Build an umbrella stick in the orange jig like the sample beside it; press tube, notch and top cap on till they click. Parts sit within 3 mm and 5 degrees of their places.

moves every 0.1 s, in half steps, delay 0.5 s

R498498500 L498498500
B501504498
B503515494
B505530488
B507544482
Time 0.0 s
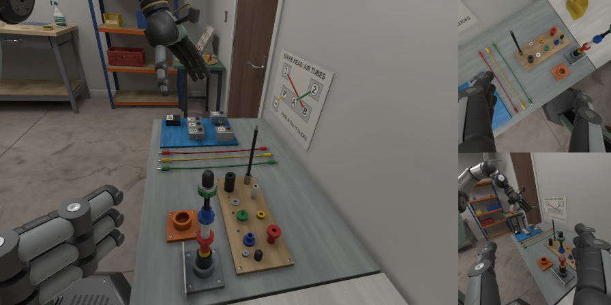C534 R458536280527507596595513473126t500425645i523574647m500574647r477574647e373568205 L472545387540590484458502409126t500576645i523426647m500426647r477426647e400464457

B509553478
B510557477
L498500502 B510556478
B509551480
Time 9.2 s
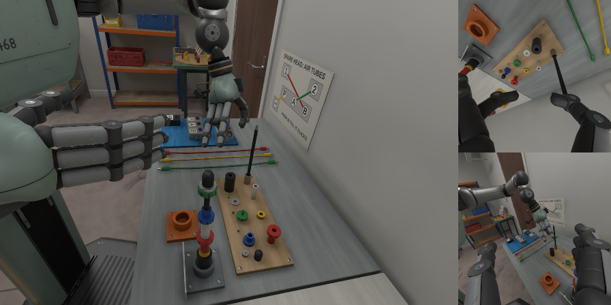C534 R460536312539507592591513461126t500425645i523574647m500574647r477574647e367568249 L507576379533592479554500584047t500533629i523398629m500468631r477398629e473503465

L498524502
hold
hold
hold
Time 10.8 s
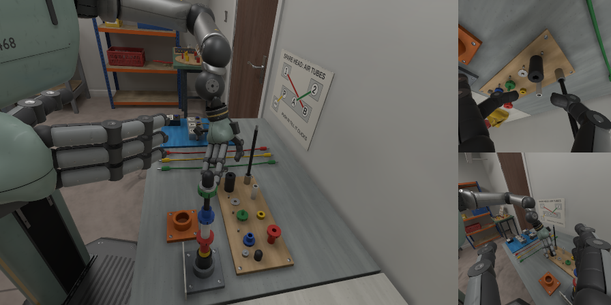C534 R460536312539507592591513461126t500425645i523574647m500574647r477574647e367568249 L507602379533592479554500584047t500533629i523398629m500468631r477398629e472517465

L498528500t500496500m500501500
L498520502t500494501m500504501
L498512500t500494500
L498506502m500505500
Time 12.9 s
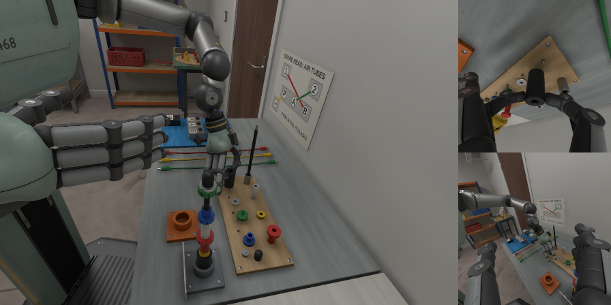C534 R460536312539507592591513461126t500425645i523574647m500574647r477574647e367568249 L506609378533592479555500584026t500524628i523408638m500480630r477408638e472522465

L437490433502516500500
L439496434500514500500
L446502444500512500500
L461508463500510500500
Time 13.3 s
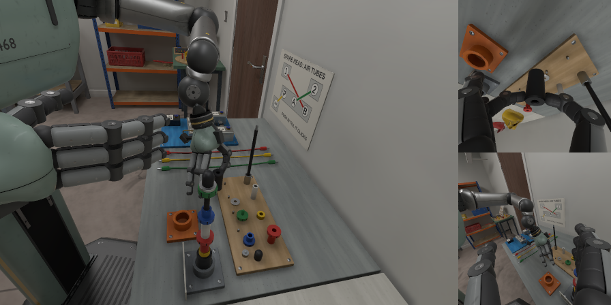C534 R460536312539507592591513461126t500425645i523574647m500574647r477574647e367568249 L495603366531592476562500579026t500524628i523415642m500480630r477415642e477520455

L478512480
L489510493
hold
hold
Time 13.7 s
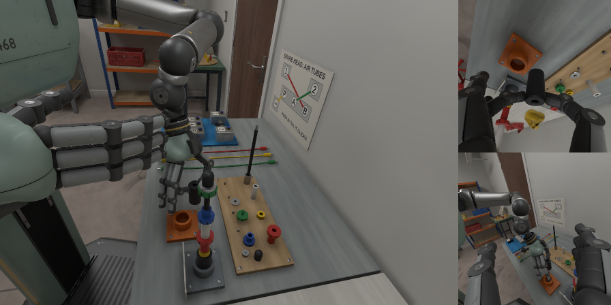C534 R460536312539507592591513461126t500425645i523574647m500574647r477574647e367568249 L482601350529592473571499570026t500524628i523419644m500480630r477419644e481521439

hold
L500506502496500500500
L500514502492500503500
L500518504
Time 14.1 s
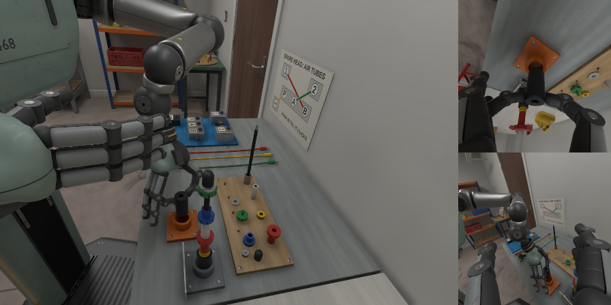C534 R460536312539507592591513461126t500425645i523574647m500574647r477574647e367568249 L476604344527592472574499567026t500524628i523419644m500480630r477419644e481523432

L498518504
L498516502498500500500e496506502
L498516500
L498516502
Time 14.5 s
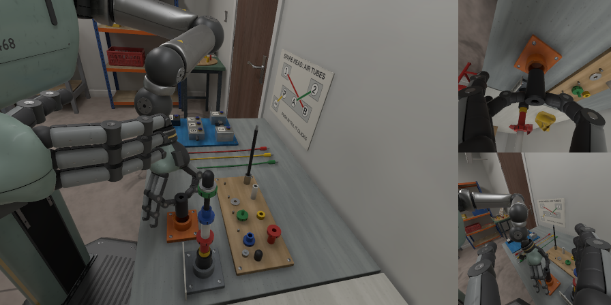C534 R460536312539507592591513461126t500425645i523574647m500574647r477574647e367568249 L476605344527592470574500567026t500524628i523419644m500480630r477419644e481524433

L498516502
L498514502
L498514502t500493497i500501500m500512494r500501500
L498510502t500498499m500504498
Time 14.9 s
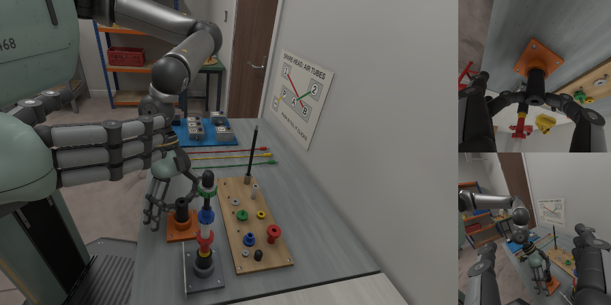C534 R460536312539507592591513461126t500425645i523574647m500574647r477574647e367568249 L477609344526591468574502567026t500524628i523419644m500480630r477419644e480527436

L498504502t500501500i500499500m500500501r500499500
Li500499500m500499500r500499500
Lt500501500
Lt500501500m500499499
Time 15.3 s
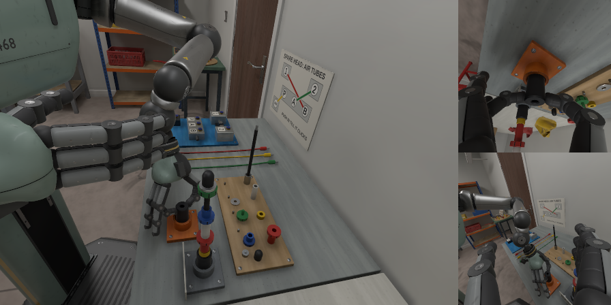C534 R460536312539507592591513461126t500425645i523574647m500574647r477574647e367568249 L477613344526591468574502567026t500524628i523419644m500480630r477419644e479529436

Lt500503500m500498499
Lt500508501i500493496m500492499r500493496
Lt500509501i500488493m500491500r500488493
Lt500505500i500484489m500493500r500484489
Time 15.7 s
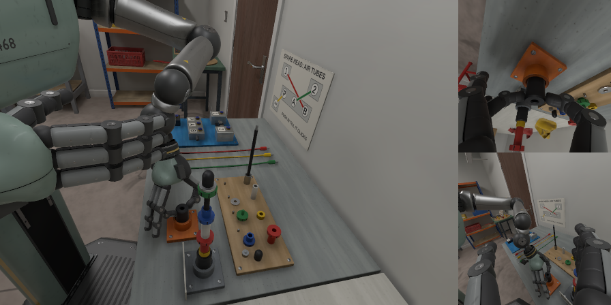C534 R460536312539507592591513461126t500425645i523574647m500574647r477574647e367568249 L477614344526591468574502567029t500525628i523419644m500478631r477419644e479530437

Li500486490r500486490
Lm500499500
L495490508i500494495r500494495
L489476519t500496500i500497497r500497497
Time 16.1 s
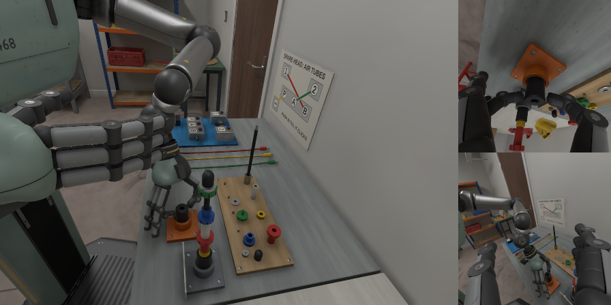C534 R460536312539507592591513461126t500425645i523574647m500574647r477574647e367568249 L477614344526591468574502567037t500529629i523416643m500474630r477416643e479530437

L493454535502504500500t500493500i500498498m500504500r500498498
L504430546504506502500m500505500
L520416551504506504500
L534414552504508506500t500497500m500505500
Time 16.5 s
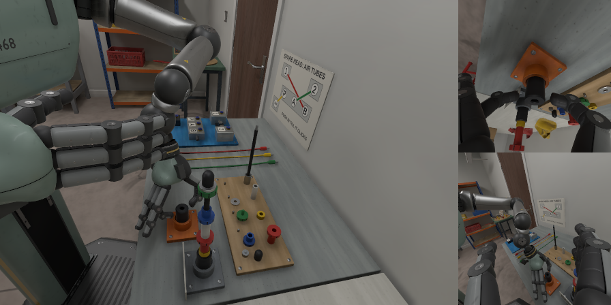C534 R460536312539507592591513461126t500425645i523574647m500574647r477574647e367568249 L476614344526591468574502567046t500533628i523400632m500469630r477400632e479530437

L546414553506510506500m500505500e494418555
Re504502500 L554418550508510505500t500498500e492404547
L560420550508510505500t500501500e487418541
L562426549507510508500m500500501e483444537
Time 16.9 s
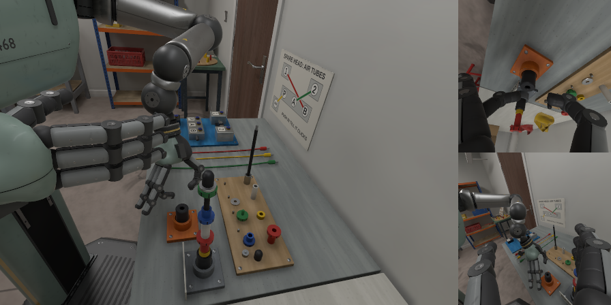C534 R460536312539507592591513461126t500425645i523574647m500574647r477574647e367568249 L476602352524592469576502565037t500527628i523400632m500473630r477400632e480524442

L568430553507510508500t500499500m500500501e481436534
L570440555506510506500t500497499i500498498m500506498r500498498e482438521
L577446556508512505500t500499500m500501500e483436513
L579460560508512505500t500499500i500496497r500496497e488448501
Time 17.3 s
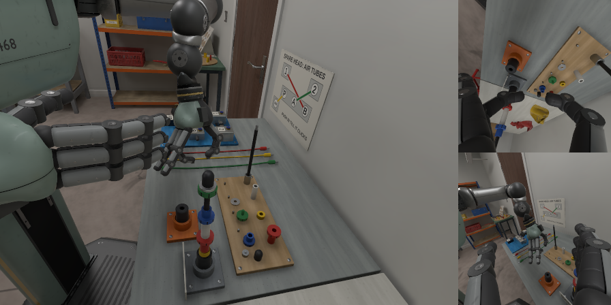C534 R460536312539507592591513461126t500425645i523574647m500574647r477574647e367568249 L487584363519594472580502560030t500525629i523400632m500477630r477400632e478506454

L581474560506510506500e494468496
L575494556506508506500i500497497r500497497
L560510546506506504500t500499500i500499499m500499500r500499499
L536518527504504502500
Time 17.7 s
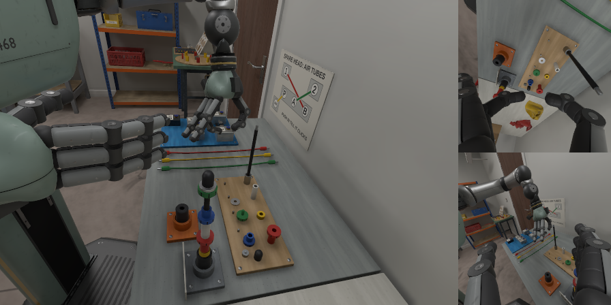C534 R460536312539507592591513461126t500425645i523574647m500574647r477574647e367568249 L502569374512596475585504553027t500525629i523400632m500480630r477400632e474492462

L515514513
L502504506
hold
hold
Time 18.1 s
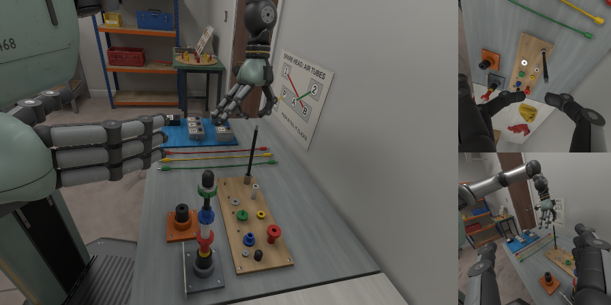C534 R460536312539507592591513461126t500425645i523574647m500574647r477574647e367568249 L520566387505598479588505547028t500524629i523397629m500479631r477397629e473485461

L492514495500502500500m500501500
L487532491t500499500m500502499
L492544495t500495498i500504503m500509496r500504503
L496548500t500499500i500501500m500501500r500501500
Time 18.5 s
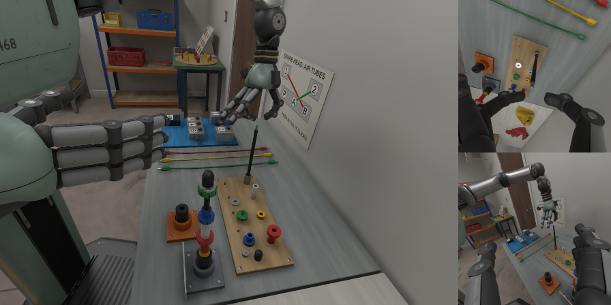C534 R460536312539507592591513461126t500425645i523574647m500574647r477574647e367568249 L523568390504598480589505546028t500524629i523397629m500478631r477397629e473486460

L498550502t500495498i500503502m500507497r500503502
L498546502t500500501i500497498m500499502r500497498
L498532502t500497501m500503502
L496522502t500497501m500503502
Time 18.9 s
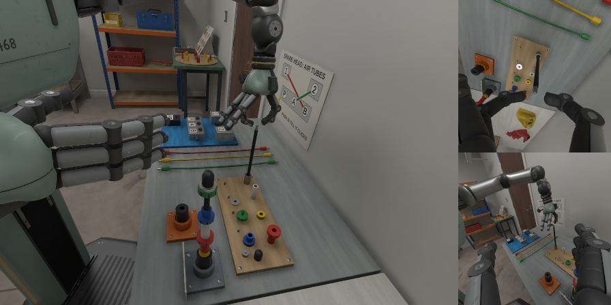C534 R460536312539507592591513461126t500425645i523574647m500574647r477574647e367568249 L522573388504598481589505545026t500523629i523397629m500479630r477397629e474488460

L498510502t500495501
Lt500495500m500505500
Lt500496500m500505500
Lt500496500m500505500
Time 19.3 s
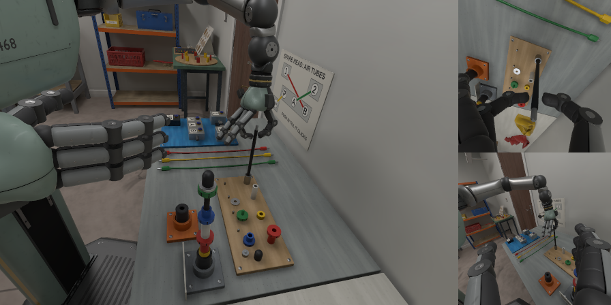C534 R460536312539507592591513461126t500425645i523574647m500574647r477574647e367568249 L522583388504598481589505545018t500520628i523398629m500484629r477398629e475494459

Lt500496500m500505500
Lt500496497i500501501m500508495r500501501
Lt500487490i500504503m500522483r500504503
Lt500479482i500506506m500532469r500506506
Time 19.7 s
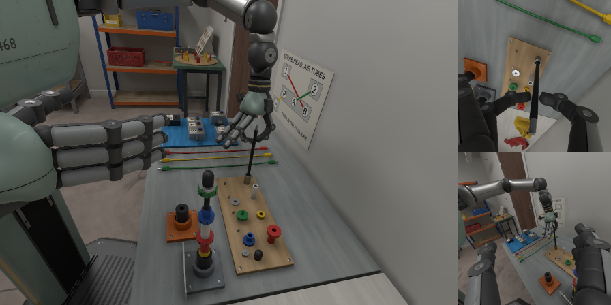C534 R460536312539507592591513461126t500425645i523574647m500574647r477574647e367568249 L522586389504598481589505545010t500516629i523397629m500488631r477397629e476495459

Lt500478481i500506505m500533467r500506505
Lt500476481i500506505m500535466r500506505
L496496500i500506505r500506505
L498482500i500507505r500507505
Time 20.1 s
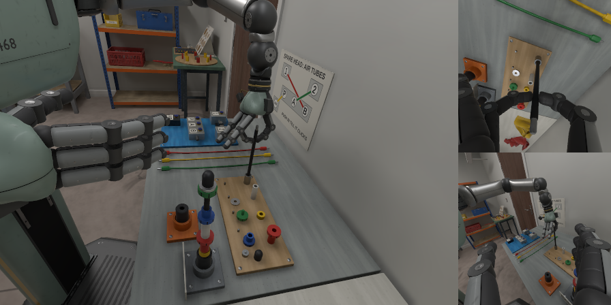C534 R460536312539507592591513461126t500425645i523574647m500574647r477574647e367568249 L522585389504598481589505545005t500514629i523397629m500491631r477397629e476495459

L498466502i500506504m500535464r500506504
L498452502e496470498
L494446500i500504503r500504503
L481448485500502500500i500504503r500504503
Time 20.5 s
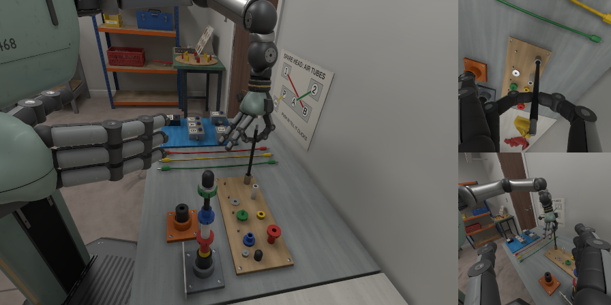C534 R460536312539507592591513461126t500425645i523574647m500574647r477574647e367568249 L522586388504598481589505545004t500513629i523405635m500491630r477405635e476495459

L465454469500504500500
L448464450500508500500i500499499r500499499
L433472433500512500500
L426480427500512500500
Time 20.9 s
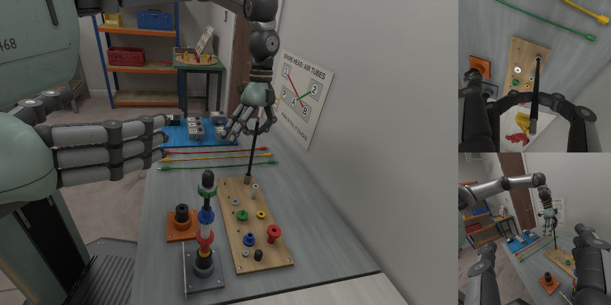C534 R460536312539507592591513461126t500425645i523574647m500574647r477574647e367568249 L522578388504598480589505545003t500513629i523411640m500491631r477411640e475492460

L424482426500512500500
L424482426500514500500e512484451
L424482426500514500500e508468443
L422486428500512500500e505464439
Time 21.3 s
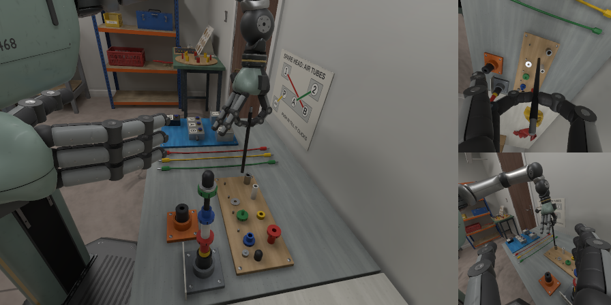C534 R460536312539507592591513461126t500425645i523574647m500574647r477574647e367568249 L513569380503598480591505541003t500513629i523414642m500491631r477414642e475487458

L424488430500512502500e505474439
L429492433498512502500e505486439
L437496441498510500500e506496443
L455504457498508500500
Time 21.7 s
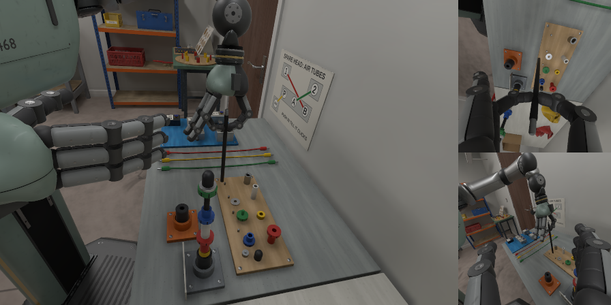C534 R460536312539507592591513461126t500425645i523574647m500574647r477574647e367568249 L497565363502598480595505532003t500513629i523416643m500491631r477416643e477484449

L472510476
L487506491
hold
hold
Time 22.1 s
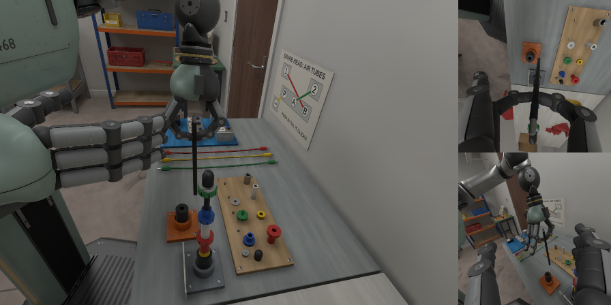C534 R460536312539507592591513461126t500425645i523574647m500574647r477574647e367568249 L481563347500598480597505524003t500513629i523416643m500491631r477416643e478478435

hold
L497506510500502502500
L495512516
L497516514500500502500
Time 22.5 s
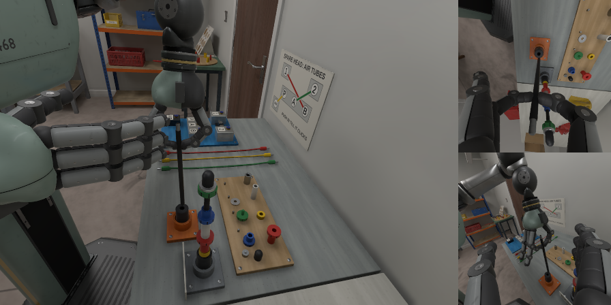C534 R460536312539507592591513461126t500425645i523574647m500574647r477574647e367568249 L477565342499598480598505521003t500513629i523416643m500491631r477416643e479478429

L499518510
L498518504
L498518502
L498518502
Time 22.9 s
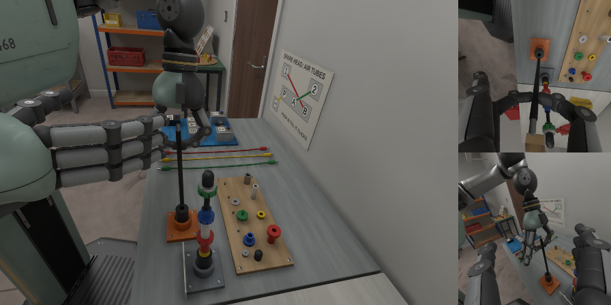C534 R460536312539507592591513461126t500425645i523574647m500574647r477574647e367568249 L476566343498598480598506520003t500513629i523416643m500491631r477416643e479479429

L496518502
L498516502
L498518502
L498524502
